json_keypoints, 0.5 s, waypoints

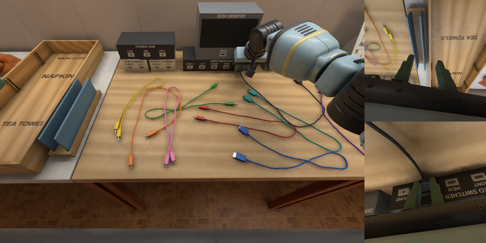R 801 -249 31, 50 0 -86, 0 100 0, 19. L 461 391 234, 25 -7 -97, 26 97 0, 45. Base. Head 0 53. Camera 211 0 430, 60 0 -80, 0 -100 0
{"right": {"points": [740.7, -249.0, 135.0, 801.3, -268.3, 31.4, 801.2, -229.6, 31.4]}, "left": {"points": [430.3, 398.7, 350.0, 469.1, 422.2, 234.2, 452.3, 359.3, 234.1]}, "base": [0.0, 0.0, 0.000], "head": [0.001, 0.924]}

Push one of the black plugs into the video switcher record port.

{"right": {"points": [739.2, -247.9, 134.6, 800.3, -274.8, 31.3, 800.2, -221.0, 31.3]}, "left": {"points": [430.3, 398.9, 350.0, 469.1, 422.4, 234.3, 452.3, 359.5, 234.1]}, "base": [-0.3, 0.0, 0.000], "head": [0.001, 0.922]}
